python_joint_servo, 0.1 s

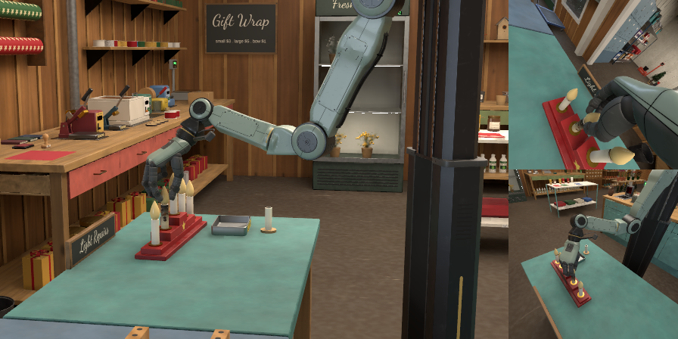R joints 35 18 88 26 -80 -45, 609 -245 157, 0 0 -100, 98 19 0, 18, tips 20 38 148, 31 74 150, 8 75 149, -14 52 68. Torso joints 824. Camera 703 1741 567, -17 -97 -17, -98 17 0
arm.servo_j([0.610, 0.322, 1.541, 0.455, -1.396, -0.777])
arm.gripper.move(0.018)
arm.move_thumb(0.020, 0.038, 0.148)
arm.move_index(0.031, 0.074, 0.150)
arm.move_middle(0.008, 0.075, 0.149)
arm.move_ring(-0.014, 0.052, 0.068)
torso.move(0.824)

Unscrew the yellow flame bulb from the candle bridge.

arm.servo_j([0.640, 0.422, 1.389, 0.579, -1.526, -1.095])
arm.gripper.move(0.003)
arm.move_thumb(0.021, 0.049, 0.145)
arm.move_index(0.030, 0.066, 0.149)
arm.move_middle(0.008, 0.070, 0.148)
